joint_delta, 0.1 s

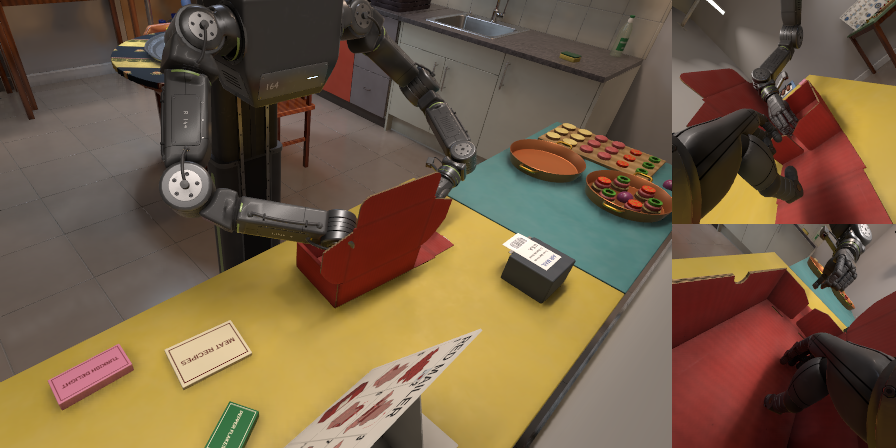R joints 37 30 -64 86 74 -55 -49, 442 -41 15, 0 0 -100, 4 100 0, 50, tips 13 13 105, 17 71 106, 3 79 105, -10 81 102, -23 81 89. L joints 19 52 -43 92 119 -54 -87, 420 172 74, 4 -43 -90, -10 90 -43, 23, tips 13 -14 90, 13 -64 92, 5 -36 62, -8 -34 55, -18 -33 50. Torso joints 806. Base. Camera 915 -619 718, -56 57 -61, 66 74 8

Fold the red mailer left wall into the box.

R493496498483503508484516t500488500i500508500m500501500r500500500l500501499 L593516431473351489628499i500500500m500500500r500500500l500500500 T499 B500500500
